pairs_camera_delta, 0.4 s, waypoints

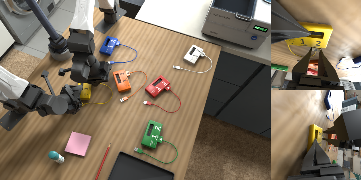R -231 -14 885, 63 -24 74, 48 -63 -61, 0. L -170 -33 902, 29 49 83, 11 -87 47, 25. Camera 1680, 2 -48 -88

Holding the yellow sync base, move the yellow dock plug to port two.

L: position x=-2 y=-5 z=+3 rotation rx=+0.2 ry=-1.5 rz=-3.0 grip=-5
